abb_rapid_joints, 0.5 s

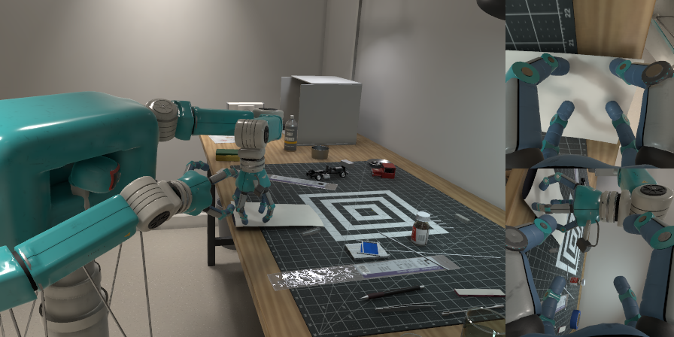R joints 70 37 -53 107 112 -30 9, 416 91 923, -9 98 -18, 70 19 69, 85, tips 0 -49 124, 49 0 123, 0 49 123, -50 0 123. L joints 69 68 -51 126 -92 102 -20, 394 269 792, 0 9 -100, -3 -100 -9, 55, tips 0 34 123, 35 0 123, 0 -34 123, -34 0 123. Torso joints 264. Camera 923 -551 1228, -52 80 -31, 83 55 3
T_ROB_R: MoveAbsJ [70.2,37.3,-53.4,107.3,112.1,-30.5,9.3], vmax, fine, tool0;
T_ROB_R: g_MoveTo 84.7;
T_ROB_R: Set_thumb [0.0,-49.1,123.6];
T_ROB_R: Set_index [49.2,0.0,123.1];
T_ROB_R: Set_middle [0.0,49.0,123.1];
T_ROB_R: Set_ring [-49.5,0.0,123.3];
T_ROB_L: MoveAbsJ [68.6,67.6,-51.1,125.5,-91.7,101.7,-20.3], vmax, fine, tool0;
T_ROB_L: g_MoveTo 54.6;
T_ROB_L: Set_thumb [0.0,34.4,123.1];
T_ROB_L: Set_index [34.6,0.0,122.7];
T_ROB_L: Set_middle [0.0,-33.7,122.7];
T_ROB_L: Set_ring [-34.2,0.0,122.8];
Set_torso [264.4];

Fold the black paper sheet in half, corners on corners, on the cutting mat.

T_ROB_R: MoveAbsJ [70.2,37.1,-53.4,106.9,112.3,-30.7,9.0], vmax, fine, tool0;
T_ROB_R: g_MoveTo 85.4;
T_ROB_R: Set_index [49.2,0.0,122.4];
T_ROB_R: Set_middle [0.0,49.2,122.4];
T_ROB_R: Set_ring [-49.1,0.0,123.2];
T_ROB_L: MoveAbsJ [65.4,66.5,-53.3,125.2,-96.2,99.2,-20.8], vmax, fine, tool0;
T_ROB_L: g_MoveTo 55.1;
T_ROB_L: Set_thumb [0.0,34.9,123.6];
T_ROB_L: Set_index [35.1,0.0,123.2];
T_ROB_L: Set_middle [0.0,-34.4,122.6];
T_ROB_L: Set_ring [-34.3,0.0,122.9];
